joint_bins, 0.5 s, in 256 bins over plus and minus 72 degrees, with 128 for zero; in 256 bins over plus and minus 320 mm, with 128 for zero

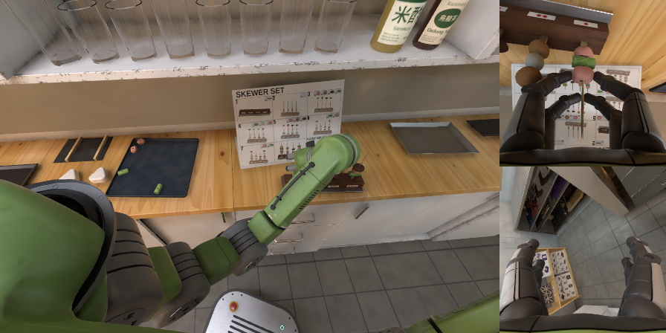R joints 47 -15 49 88 84 130 -15, 215 -616 100, -44 -61 -66, -1 74 -67, 126, tips 18 -74 147, 18 74 147, -18 74 147, -18 -74 147. L joints -35 14 32 85 91 142 81, 571 14 127, 50 28 -82, -48 88 0, 28, tips 19 21 146, 18 -23 147, -18 -9 142, -18 8 142. Torso joints 679. Base. Head 19 52. Camera 103 23 668, 58 21 -79, 33 -94 0

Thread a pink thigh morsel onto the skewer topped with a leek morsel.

128 128 128 128 128 128 128 255 128 128 128 128 128 128 128 128 128 128 128 128 128 128 127 128 129 127 129 84 128 132 128 128 124 128 128 123 129 128 133 129 128 128 128 128 128 128
